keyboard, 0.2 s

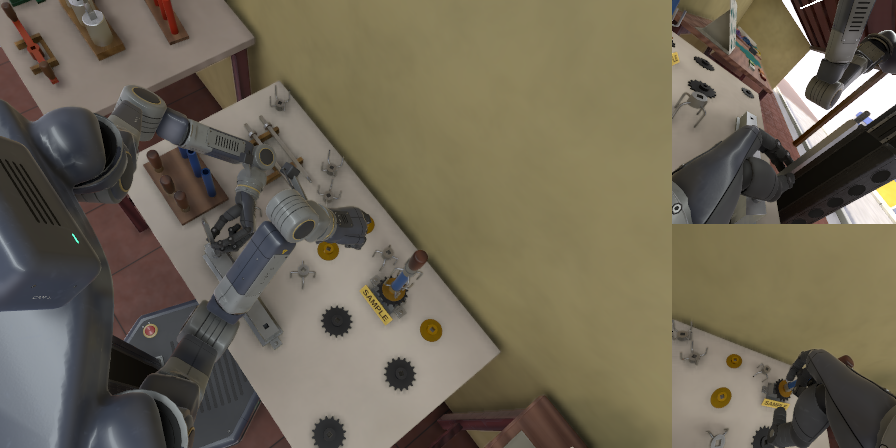R 105 933 366, 0 100 0, 94 0 33, 25, tips 16 19 106, 17 74 107, 6 44 74, -10 40 66, -21 39 60. L -173 1082 396, -77 13 -62, -63 -2 78, 5, tips 15 -37 124, 23 -57 126, 6 -58 125, -10 -43 56, -21 -40 54. Base. Camera 1946, 9 92 38, 99 -10 0

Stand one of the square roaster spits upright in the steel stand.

R> x1 L> f1 x5
